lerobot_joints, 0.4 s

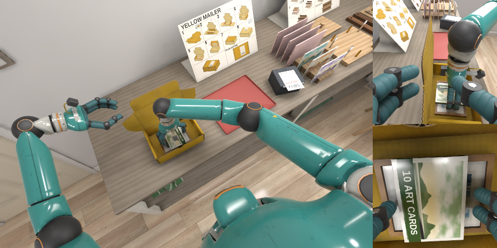R joints 80 14 -58 57 66 -90 -34, 534 24 840, 0 2 -100, 3 100 2, 89, tips 0 -54 146, 12 53 147, -12 52 147. L joints 71 47 -24 55 119 -89 20, 596 170 1099, 2 -91 -42, -100 -1 -2, 36, tips 0 27 146, 12 -26 147, -12 -26 147. Torso joints 477. Base. Camera 158 70 1609, 45 -15 -88, -48 -87 -11
{"right_j1.pos": 80.5, "right_j2.pos": 13.7, "right_j3.pos": -58.5, "right_j4.pos": 56.5, "right_j5.pos": 66.2, "right_j6.pos": -90.0, "right_j7.pos": -33.7, "right_grip.pos": 71, "right_thumb_x.pos": 0.0, "right_thumb_y.pos": -53.9, "right_thumb_z.pos": 145.8, "right_index_x.pos": 11.5, "right_index_y.pos": 52.6, "right_index_z.pos": 146.9, "right_middle_x.pos": -11.5, "right_middle_y.pos": 52.3, "right_middle_z.pos": 146.9, "left_j1.pos": 71.4, "left_j2.pos": 47.2, "left_j3.pos": -23.7, "left_j4.pos": 55.1, "left_j5.pos": 118.6, "left_j6.pos": -89.2, "left_j7.pos": 20.1, "left_grip.pos": 29, "left_thumb_x.pos": 0.0, "left_thumb_y.pos": 27.4, "left_thumb_z.pos": 145.6, "left_index_x.pos": 11.5, "left_index_y.pos": -25.9, "left_index_z.pos": 146.6, "left_middle_x.pos": -11.5, "left_middle_y.pos": -25.7, "left_middle_z.pos": 146.5, "t1.pos": 476.7, "forward.pos": 0.0, "left.pos": 0.0, "turn_left.pos": 0.0}

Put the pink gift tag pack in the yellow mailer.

{"right_j1.pos": 83.7, "right_j2.pos": 23.1, "right_j3.pos": -55.7, "right_j4.pos": 70.0, "right_j5.pos": 71.9, "right_j6.pos": -98.5, "right_j7.pos": -29.1, "right_grip.pos": 72, "right_thumb_x.pos": 0.0, "right_thumb_y.pos": -54.2, "right_thumb_z.pos": 145.8, "right_index_x.pos": 11.5, "right_index_y.pos": 53.6, "right_index_z.pos": 146.9, "right_middle_x.pos": -11.5, "right_middle_y.pos": 54.3, "right_middle_z.pos": 146.9, "left_j1.pos": 71.4, "left_j2.pos": 47.3, "left_j3.pos": -23.6, "left_j4.pos": 55.3, "left_j5.pos": 118.7, "left_j6.pos": -89.1, "left_j7.pos": 20.2, "left_grip.pos": 29, "left_thumb_x.pos": 0.0, "left_thumb_y.pos": 27.5, "left_thumb_z.pos": 145.8, "left_index_x.pos": 11.5, "left_index_y.pos": -26.2, "left_index_z.pos": 146.6, "left_middle_x.pos": -11.5, "left_middle_y.pos": -25.9, "left_middle_z.pos": 146.5, "t1.pos": 476.3, "forward.pos": 0.0, "left.pos": 0.0, "turn_left.pos": 0.0}
